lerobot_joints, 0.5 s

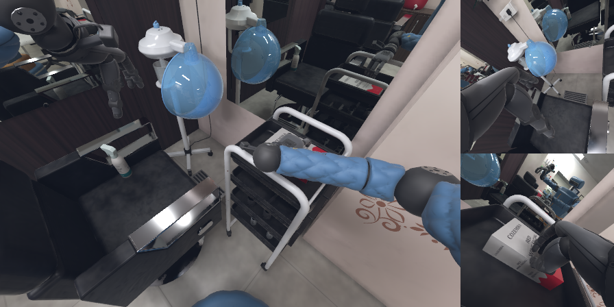R joints 67 26 -85 96 7 -107 109, 593 -202 317, 26 -26 -93, 66 -66 36, 11, tips 17 33 122, 25 58 122, 6 63 123, -19 114 116. L joints 88 48 -56 114 61 -98 55, 553 228 574, 0 0 -100, -100 0 0, 96, tips 17 13 122, 29 -106 123, 6 -107 125, -18 -107 121. Torso joints 288. Camera 162 0 818, 66 -1 -75, -2 -100 0
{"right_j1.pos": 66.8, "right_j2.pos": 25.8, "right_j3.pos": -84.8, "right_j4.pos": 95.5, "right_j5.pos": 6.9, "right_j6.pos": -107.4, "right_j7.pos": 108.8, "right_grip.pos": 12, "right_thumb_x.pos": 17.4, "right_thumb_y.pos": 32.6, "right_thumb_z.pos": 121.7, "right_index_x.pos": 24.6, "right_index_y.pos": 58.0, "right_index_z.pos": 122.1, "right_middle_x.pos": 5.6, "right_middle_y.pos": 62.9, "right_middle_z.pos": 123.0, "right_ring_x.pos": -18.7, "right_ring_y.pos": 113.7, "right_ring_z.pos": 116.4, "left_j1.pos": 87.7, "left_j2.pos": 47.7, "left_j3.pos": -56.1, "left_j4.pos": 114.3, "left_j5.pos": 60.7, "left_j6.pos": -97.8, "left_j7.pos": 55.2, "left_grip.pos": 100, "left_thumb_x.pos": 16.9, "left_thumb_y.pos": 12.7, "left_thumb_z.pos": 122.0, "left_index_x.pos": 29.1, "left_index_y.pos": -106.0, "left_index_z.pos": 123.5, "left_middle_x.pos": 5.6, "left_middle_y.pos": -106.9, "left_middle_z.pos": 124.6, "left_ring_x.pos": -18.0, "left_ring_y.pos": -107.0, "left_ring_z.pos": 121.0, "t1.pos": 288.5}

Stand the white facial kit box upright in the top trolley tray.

{"right_j1.pos": 66.9, "right_j2.pos": 25.9, "right_j3.pos": -84.8, "right_j4.pos": 95.3, "right_j5.pos": 6.6, "right_j6.pos": -107.3, "right_j7.pos": 108.8, "right_grip.pos": 100, "right_thumb_x.pos": 17.0, "right_thumb_y.pos": -35.5, "right_thumb_z.pos": 108.2, "right_index_x.pos": 31.6, "right_index_y.pos": 125.7, "right_index_z.pos": 109.4, "right_middle_x.pos": 5.6, "right_middle_y.pos": 127.2, "right_middle_z.pos": 110.5, "right_ring_x.pos": -19.7, "right_ring_y.pos": 128.1, "right_ring_z.pos": 106.2, "left_j1.pos": 87.7, "left_j2.pos": 47.7, "left_j3.pos": -56.0, "left_j4.pos": 114.4, "left_j5.pos": 60.7, "left_j6.pos": -97.8, "left_j7.pos": 55.3, "left_grip.pos": 100, "left_thumb_x.pos": 16.9, "left_thumb_y.pos": 12.7, "left_thumb_z.pos": 122.0, "left_index_x.pos": 29.1, "left_index_y.pos": -106.0, "left_index_z.pos": 123.5, "left_middle_x.pos": 5.6, "left_middle_y.pos": -106.9, "left_middle_z.pos": 124.6, "left_ring_x.pos": -18.0, "left_ring_y.pos": -107.0, "left_ring_z.pos": 121.0, "t1.pos": 288.4}
